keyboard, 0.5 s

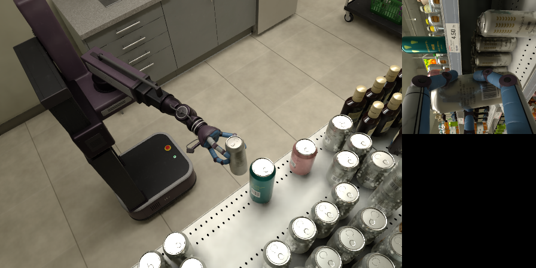R -12 909 538, 65 8 -76, 33 86 38, 59, tips 0 -32 145, 21 6 142, -50 31 147. Camera 2094, -10 81 57, 99 13 0

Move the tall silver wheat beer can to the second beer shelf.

> f50 w1 x15 middle -1 -2 0
